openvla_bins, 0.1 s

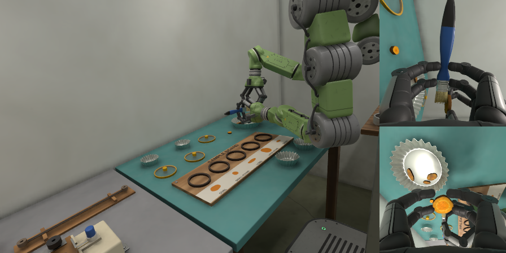R 332 -113 1137, -1 98 19, 58 16 -80, 18, tips 18 -20 128, 18 14 127, -18 26 131, -18 -24 131. L 250 -82 1093, -58 -16 80, -12 -95 -27, 10, tips 18 15 130, 18 -11 130, -18 -18 130, -18 19 130. Base. Camera 413, -15 -94 -30

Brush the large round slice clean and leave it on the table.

128 128 128 128 128 128 36 128 128 128 128 128 128 128 128 128 128 128 128 132 128 131 128 128 128 0 128 128 128 128 128 128 128 128 128 128 128 128 128 128 128
